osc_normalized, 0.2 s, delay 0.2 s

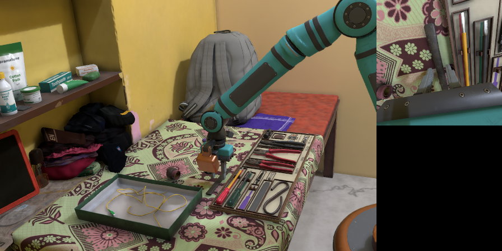R 594 -388 29, 0 0 -100, -78 63 0, 31. Base. Camera 931 830 725, -18 -91 -36, -97 23 -8

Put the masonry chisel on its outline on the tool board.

[-0.003, -0.001, -0.026, 0.000, 0.000, 0.000, 0.44, 0.000, 0.000, 0.000]
